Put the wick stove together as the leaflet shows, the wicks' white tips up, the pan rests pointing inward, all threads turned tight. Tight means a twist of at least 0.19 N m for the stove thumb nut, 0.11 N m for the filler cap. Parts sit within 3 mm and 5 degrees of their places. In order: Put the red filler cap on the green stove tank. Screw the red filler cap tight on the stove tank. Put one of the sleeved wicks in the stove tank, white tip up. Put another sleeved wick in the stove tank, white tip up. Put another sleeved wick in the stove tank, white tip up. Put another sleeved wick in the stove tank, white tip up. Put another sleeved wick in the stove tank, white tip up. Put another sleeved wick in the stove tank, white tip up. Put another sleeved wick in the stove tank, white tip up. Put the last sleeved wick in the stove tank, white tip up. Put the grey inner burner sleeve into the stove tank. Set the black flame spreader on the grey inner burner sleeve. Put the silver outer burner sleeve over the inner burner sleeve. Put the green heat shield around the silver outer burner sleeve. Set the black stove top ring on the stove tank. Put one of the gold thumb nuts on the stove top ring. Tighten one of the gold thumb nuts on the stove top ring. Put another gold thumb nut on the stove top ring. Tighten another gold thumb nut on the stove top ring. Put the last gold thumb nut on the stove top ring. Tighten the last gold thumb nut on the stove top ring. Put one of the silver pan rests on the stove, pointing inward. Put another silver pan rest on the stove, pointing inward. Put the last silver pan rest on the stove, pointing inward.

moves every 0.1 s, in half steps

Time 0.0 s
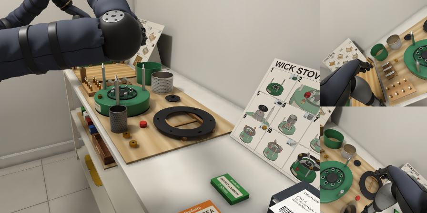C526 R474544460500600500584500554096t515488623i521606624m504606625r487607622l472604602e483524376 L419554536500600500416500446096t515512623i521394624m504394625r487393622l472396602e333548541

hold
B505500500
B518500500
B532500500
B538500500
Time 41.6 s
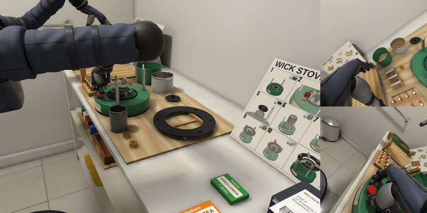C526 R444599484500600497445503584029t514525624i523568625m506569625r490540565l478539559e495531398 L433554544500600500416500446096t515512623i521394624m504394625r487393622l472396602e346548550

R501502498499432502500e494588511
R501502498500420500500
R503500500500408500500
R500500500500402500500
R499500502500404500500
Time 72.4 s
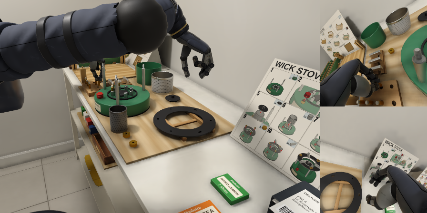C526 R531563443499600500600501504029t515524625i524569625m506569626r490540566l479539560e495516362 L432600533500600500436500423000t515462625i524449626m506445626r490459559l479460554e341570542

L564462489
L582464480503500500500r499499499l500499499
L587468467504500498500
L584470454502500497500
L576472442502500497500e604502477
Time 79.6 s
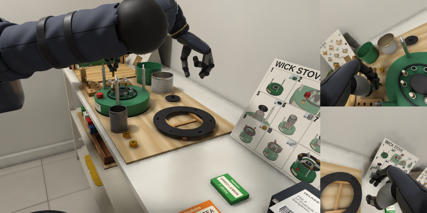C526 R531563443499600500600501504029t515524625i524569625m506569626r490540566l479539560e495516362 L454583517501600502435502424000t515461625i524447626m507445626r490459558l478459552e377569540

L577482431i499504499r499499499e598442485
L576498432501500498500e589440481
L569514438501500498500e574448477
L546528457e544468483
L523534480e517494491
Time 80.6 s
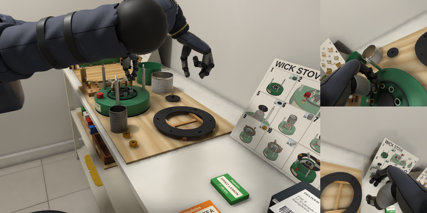C526 R531563443499600500600501504029t515524625i524569625m506569626r490540566l479539560e495516362 L473587499503600504435505424000t515460625i524447626m507445626r490458557l478459552e400557535

L497508495506500492500
L497512498
L498514499501500498500
L500520500
L500524500
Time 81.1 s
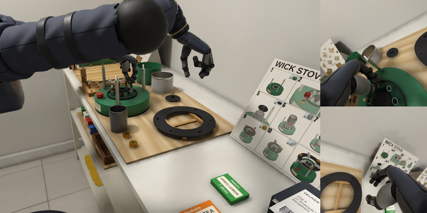C526 R531563443499600500600501504029t515524625i524569625m506569626r490540566l479539560e495516362 L473591499506600507435509424000t515460625i524447626m507445626r490458557l478459552e399559535

L499524502
L499518502
L500510500
hold
hold
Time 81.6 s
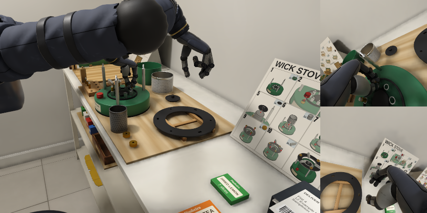C526 R531563443499600500600501504029t515524625i524569625m506569626r490540566l479539560e495516362 L473595499506600507435509424000t515460625i524447626m507445626r490458557l478459552e398561534

hold
Lt501496499i499503499m500503499
L500500500t501500500i500500501m500501500
Lt500501500i500498500m500498500
L500498500t500502500i500497500m500497500
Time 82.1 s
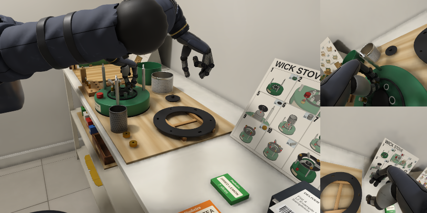C526 R531563443499600500600501504029t515524625i524569625m506569626r490540566l479539560e495516362 L473595499506600507435509424003t516462625i524445626m507444626r490458557l478459552e398561534

L500496500t500503500i500495500m500496500
L500492500t499507499i500490500m500492499r500500502l500500502
L500478500t499507499i499492499r500500503l500500503
L496464505i499496499m500497500r500501504l500501503
L485464526t500502500r500500504l500500503e481476521
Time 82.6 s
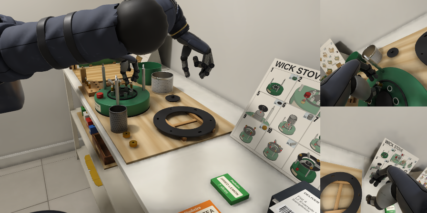C526 R531563443499600500600501504029t515524625i524569625m506569626r490540566l479539560e495516362 L473589500506600507435509424019t515470624i523436625m507436625r490459561l478460555e398559535

L468474551499498502500i500501500r500500502l500500502e454478535
L449488572r500500502e424488545
L436498582498500503500r500500502l501500501e405490547
L429506581496500505500e391492544
L422510573r500500501l500500501e385490537
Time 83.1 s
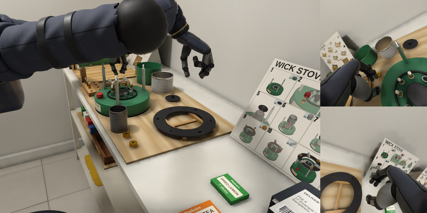C526 R531563444499600500600501504029t515524625i524569625m506569626r490540566l479539560e495516362 L456588520504600504436506424019t515470624i523437626m507436626r490458564l478460558e377555546

L415516566498500503500r500501501l500501501e378486529
L410518559498500503500
L405522550496500502500r500501501
L404526541496500502500l501500501
L403530533498500503500
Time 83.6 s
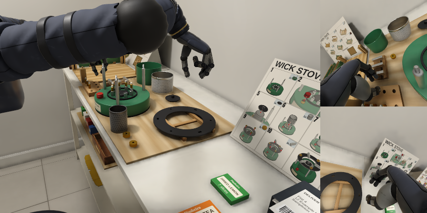C526 R531563444499600500600501504029t515524625i524569625m506569626r490540566l479539560e495516362 L431594534502600502436503424019t515470624i523437626m507436626r490460566l478460559e343550549

L407534524498500503500l501500501
L428538514498500503500
L455542508
L479542504
L494538501
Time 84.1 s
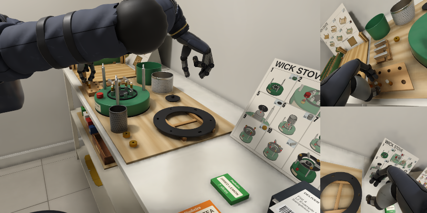C526 R531563443499600500600501504029t515524625i524569625m506569626r490540566l479539560e495516362 L416605537501600500435501424019t515470624i523437626m507436626r490460566l479461560e324544545

L500522500
hold
hold
hold
Lt500496500i500505500m500505500
Lt500495500m500506500
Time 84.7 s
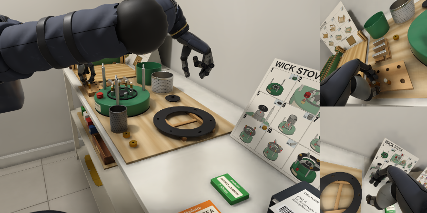C526 R531563443499600500600501504029t515524625i524569625m506569626r490540566l479539560e495516362 L417607537501600500435501424014t515468624i524439626m507439626r490460566l479461560e325545545

Lt500495500i500506500m500506500
Lt500495500i500506500m500506500
Lt500495500i500506500m500506500
Lt500495500i500506500m500506500
Lt500496499i500502499m499502499
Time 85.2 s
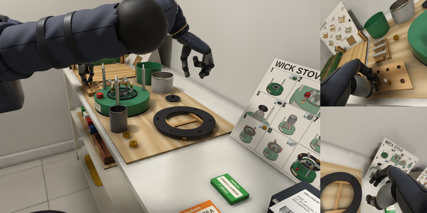C526 R531563443499600500600501504029t515524625i524569625m506569626r490540566l479539560e495516362 L417607537501600501435501424002t515464625i524446627m507447627r490460566l479461560e325545545

Lt501492497i499503498m499503497r500500497l500500498
L500498500t500494498i499502498m500501498
L500482500i500499499r500500497l500500497
L506464499t501495498i500498499r500500497
L527454498l500500498
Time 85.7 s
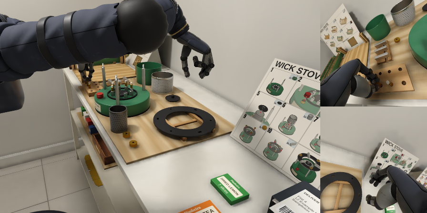C526 R531563443499600500600501504029t515524625i524569625m506569626r490540566l479539560e495516362 L418601537501600501436501424001t515462624i524447626m507445626r490460562l479460556e325544545

L553452494
L577454487t501497499i499502499m499503499r500499498l500499498e588526521
L593458479501500498500e613526518
L597460467e623522512
L593462456e626520502
